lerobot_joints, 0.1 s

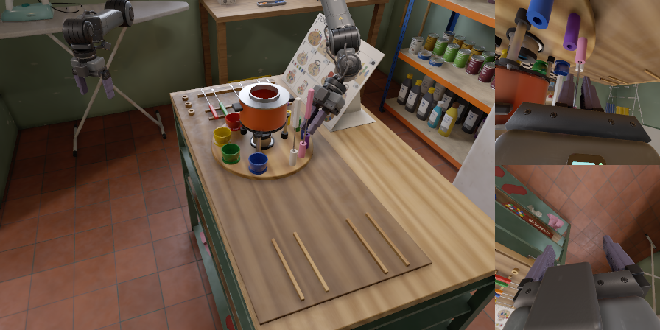R joints 25 -7 -14 79 1 -105 15, 554 -106 124, 0 0 -100, 0 -100 0, 94. L joints 55 70 -91 51 -14 40 64, 552 620 127, 63 -37 -68, 51 86 1, 17. Torso joints 577. Base. Camera 1436 706 735, -72 -22 -65, -30 95 0
{"right_j1.pos": 25.1, "right_j2.pos": -6.5, "right_j3.pos": -14.1, "right_j4.pos": 79.1, "right_j5.pos": 0.8, "right_j6.pos": -105.0, "right_j7.pos": 14.7, "right_grip.pos": 100, "left_j1.pos": 55.3, "left_j2.pos": 69.7, "left_j3.pos": -90.9, "left_j4.pos": 51.3, "left_j5.pos": -13.7, "left_j6.pos": 39.6, "left_j7.pos": 63.8, "left_grip.pos": 19, "t1.pos": 577.5, "forward.pos": 0.0, "left.pos": 0.0, "turn_left.pos": 0.0}

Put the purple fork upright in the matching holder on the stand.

{"right_j1.pos": 25.0, "right_j2.pos": -6.6, "right_j3.pos": -14.1, "right_j4.pos": 79.1, "right_j5.pos": 0.8, "right_j6.pos": -105.0, "right_j7.pos": 14.7, "right_grip.pos": 100, "left_j1.pos": 55.7, "left_j2.pos": 71.6, "left_j3.pos": -90.9, "left_j4.pos": 53.1, "left_j5.pos": -14.3, "left_j6.pos": 39.6, "left_j7.pos": 63.5, "left_grip.pos": 19, "t1.pos": 577.5, "forward.pos": 0.0, "left.pos": 0.2, "turn_left.pos": 0.0}
